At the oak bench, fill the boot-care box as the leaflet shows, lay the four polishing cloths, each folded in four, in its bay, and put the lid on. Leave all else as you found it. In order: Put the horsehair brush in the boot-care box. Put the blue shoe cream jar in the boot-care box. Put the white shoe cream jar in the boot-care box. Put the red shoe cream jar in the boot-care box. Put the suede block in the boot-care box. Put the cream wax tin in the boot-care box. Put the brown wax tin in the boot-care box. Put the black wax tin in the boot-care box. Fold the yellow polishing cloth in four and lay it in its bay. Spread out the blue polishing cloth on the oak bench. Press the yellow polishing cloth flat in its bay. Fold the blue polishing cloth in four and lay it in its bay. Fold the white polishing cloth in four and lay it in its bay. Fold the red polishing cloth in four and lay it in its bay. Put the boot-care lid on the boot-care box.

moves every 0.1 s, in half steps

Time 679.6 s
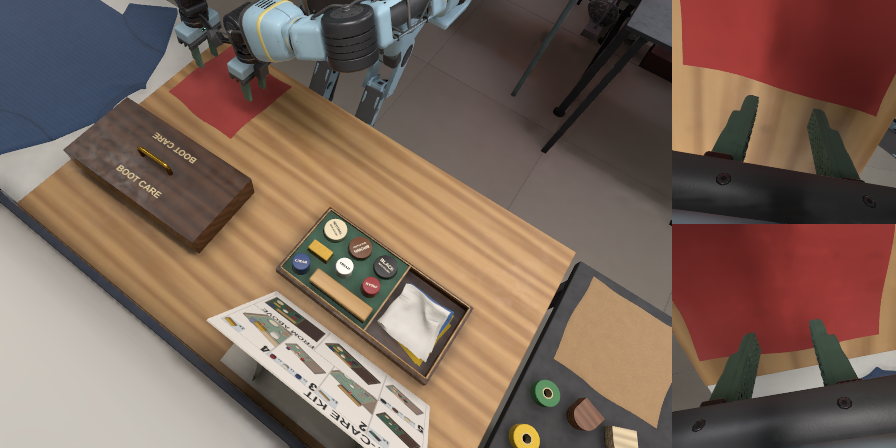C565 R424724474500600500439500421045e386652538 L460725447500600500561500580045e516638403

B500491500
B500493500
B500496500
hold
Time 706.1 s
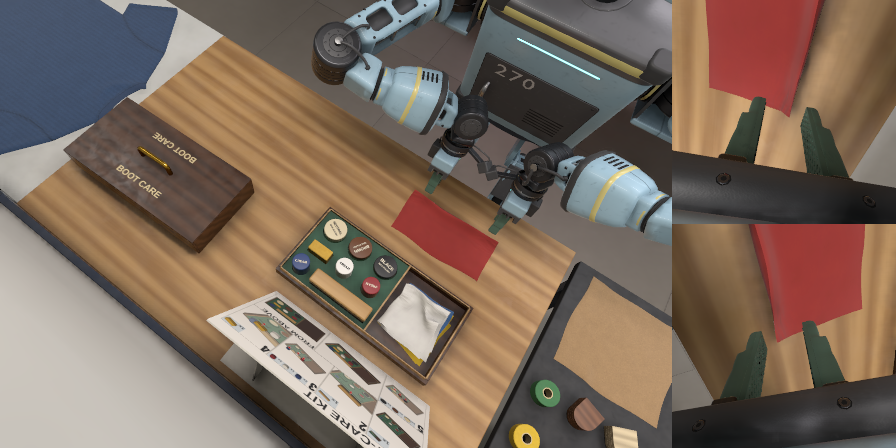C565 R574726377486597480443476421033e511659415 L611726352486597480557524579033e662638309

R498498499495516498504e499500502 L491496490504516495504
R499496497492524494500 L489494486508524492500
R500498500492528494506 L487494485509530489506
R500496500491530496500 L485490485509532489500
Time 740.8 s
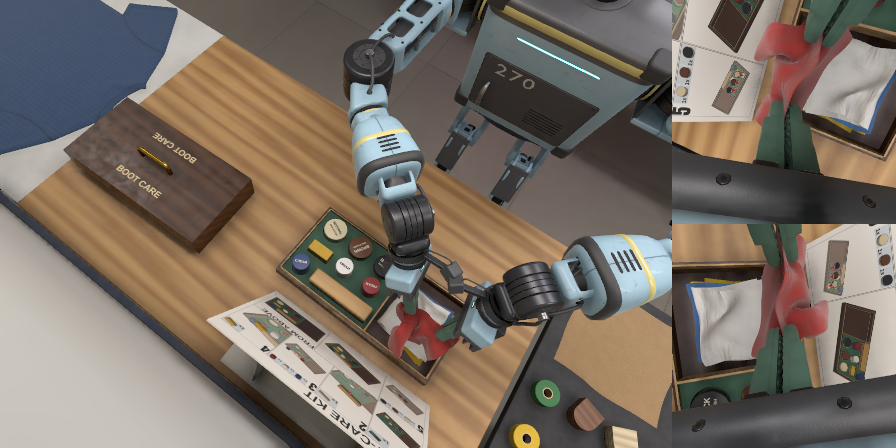C565 R549701294519585451449466421002e527654396 L562701284460591487550534580003e656638310

R455510443492498509500 L461508444490496507500
R457508444492498509500 L461506444492498508500
R464504454494498508500 L468506453493498506500
R474504469496500505500 L479504469494498504500
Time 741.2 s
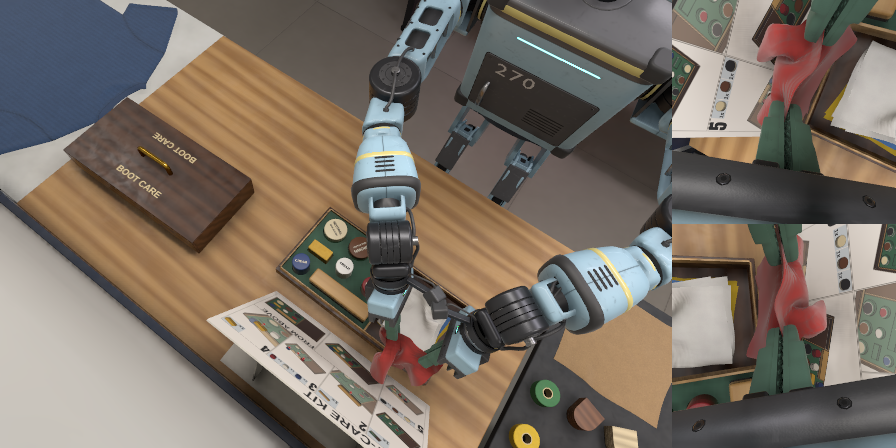C565 R539702281515583446453458422002e541655387 L552703271455587480546542578003e646644314

R487502485497500503500 L489500484
R493502495
L501498498
hold
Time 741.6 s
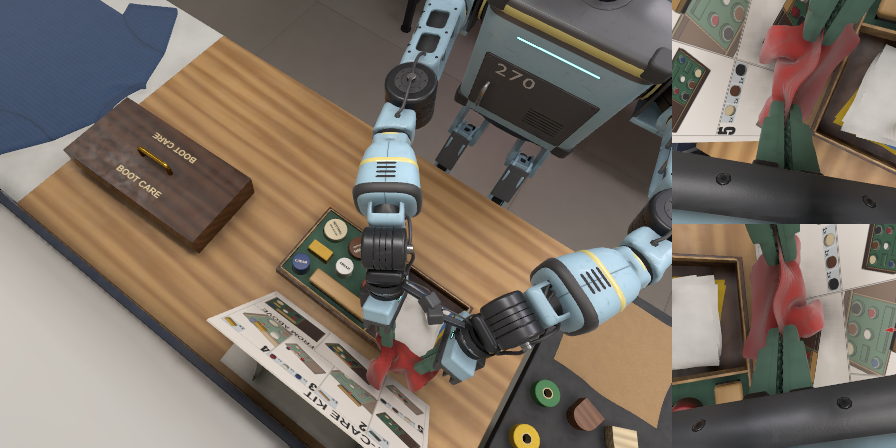C565 R538703279514582445454456423002e546655385 L550703269454586479545543578003e644646315

hold
hold
R499500502
hold
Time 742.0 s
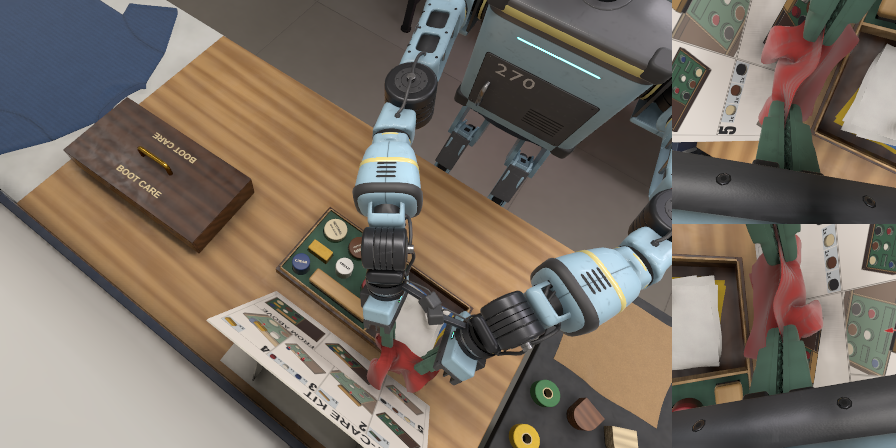C565 R538703279514582445454456423002e546655385 L550703269454586479545543578003e644646315

hold
hold
hold
hold
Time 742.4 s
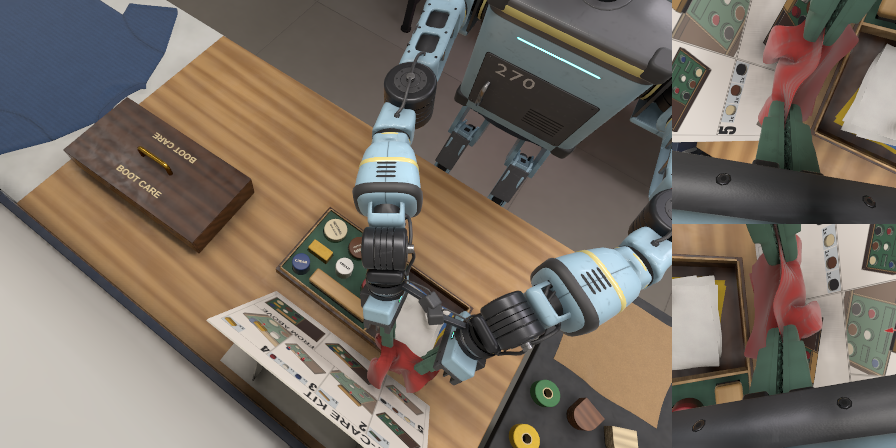C565 R538703279514582445454456423002e545655385 L550703269454586479545543578003e644646315

hold
R499506497499500502500 L497508497497500501500
R498514495496502505500 L496518494495502502500
R499522493495502507500 L495528491494502504500
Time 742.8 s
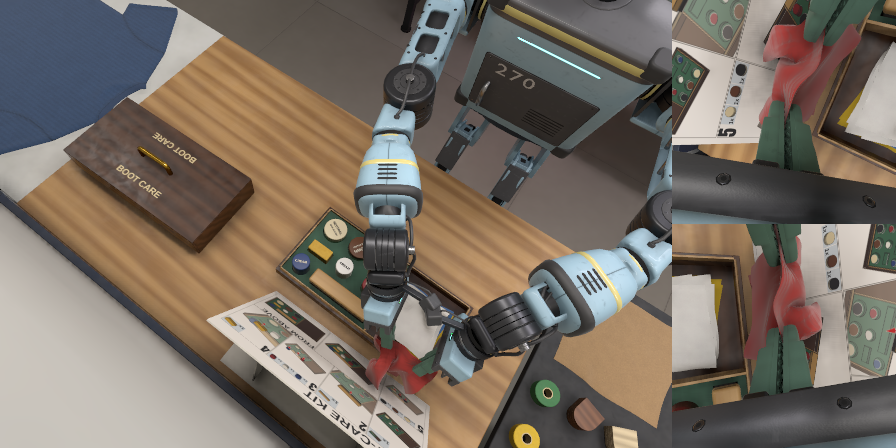C565 R537705278512581443454454424002e545656385 L550705268453585477546546576003e644647315

R499524493493500506500 L494532493494502504500
R501528498494500504500 L496534498494502504500
R503530503 L500532504497500503500e503508497
R510524513497500501500 L508526512
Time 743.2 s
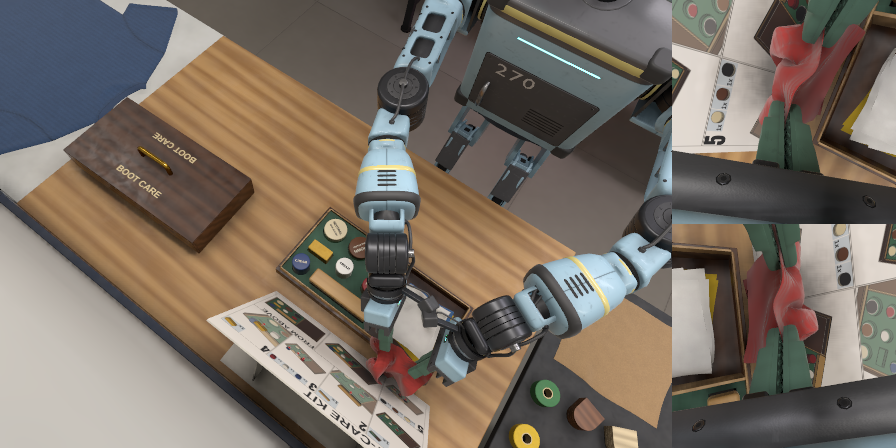C565 R538711278510580441455450426002e543659387 L550713268451583475545549575003e644650315

R517516521 L515518520
R520510529 L518512528
R521506531 L519504530
R521504531 L520502529
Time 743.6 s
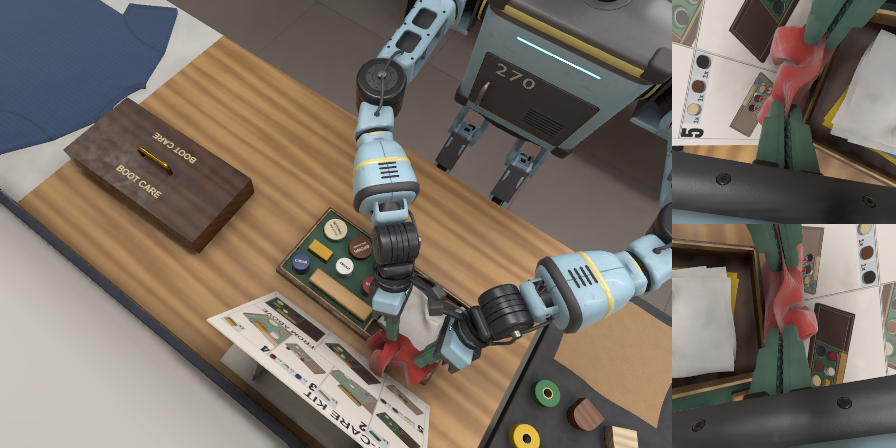C565 R542713284509579440455449426002e533661393 L554715274451583475545549575003e650648312

R521504531 L520504529500500500500
R520506529 L520506529e524478491
R520506529 L520506529
R522508529 L520510529500500500500
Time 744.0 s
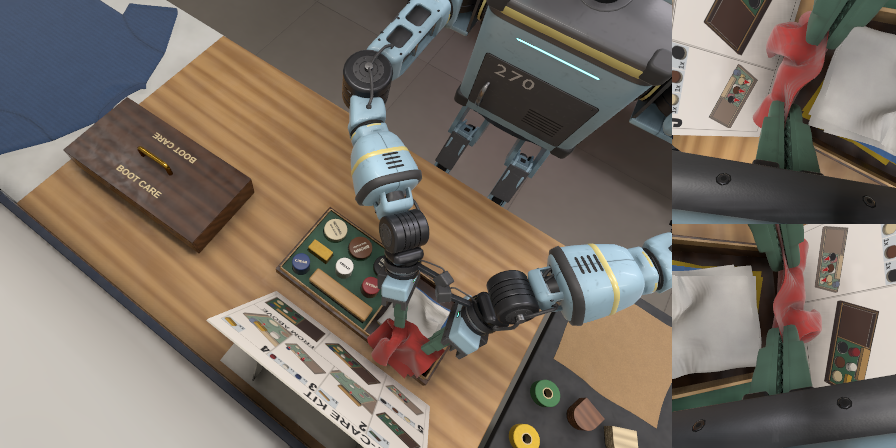C565 R547715290509580440455450426002e526660398 L559716280451583474545549575003e656644310

R520506529 L518508528
R520512529e482496516 L520510529
R520514529e485496515 L518512528
R519514526498500499500 L519514526
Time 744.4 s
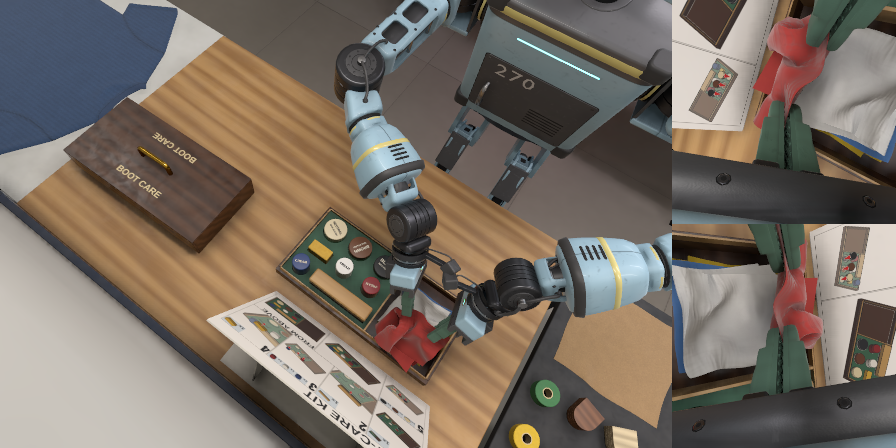C565 R551717296509579440455449426002e522660401 L563718286450583474545550574003e660642309

R519516526 L517518525497500501500
R517520525 L517522525
R516518522499498502500 L516518524
R514516519 L514514519
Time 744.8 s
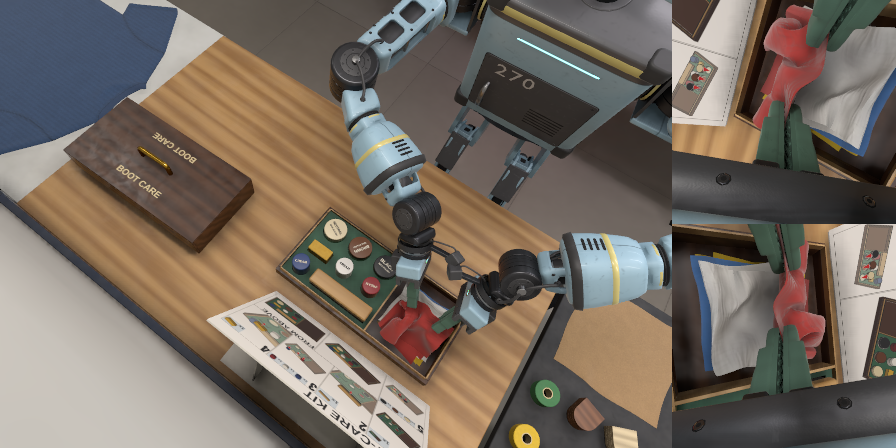C565 R555721302509579439456448427002e520662404 L567723292450582473544551574003e663643308

R509512515 L510512513
R506506507498500499500 L504506506
hold
L500500500
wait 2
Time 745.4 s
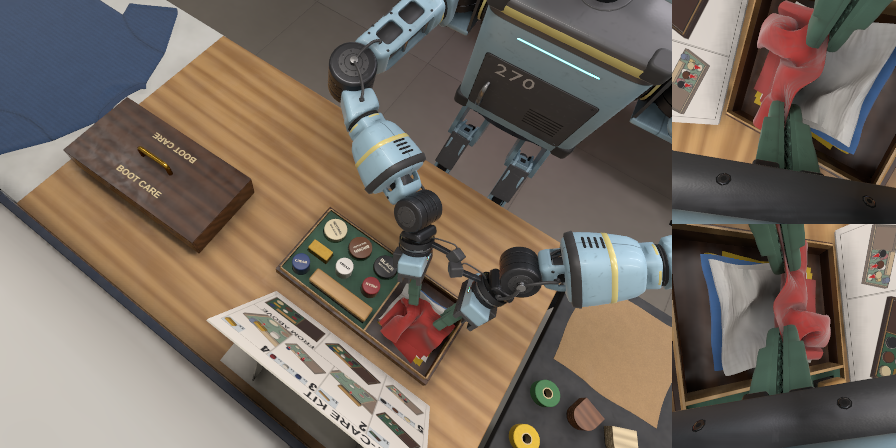C565 R556722303509578439456448427002e519663405 L568724293450582474544551574003e664644308

R503502503 L503504503499500502500
R505508509 L506508507
R508512512499500502500 L509512510
R511512514 L510514513497500501500
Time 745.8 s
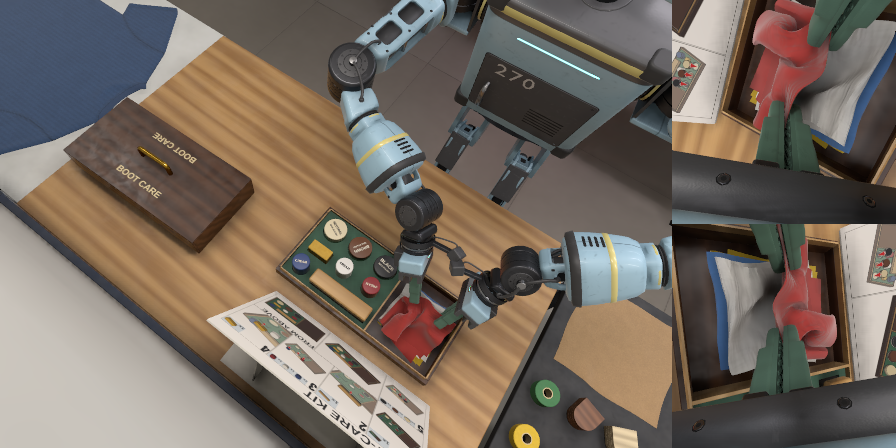C565 R557724304509578438456448427002e519664406 L569725294449582473544551574003e665645307

R511514516 L511514516e504504500
R511516516497500501500 L511514516
R511514516 L509514515
R511518516 L511520514
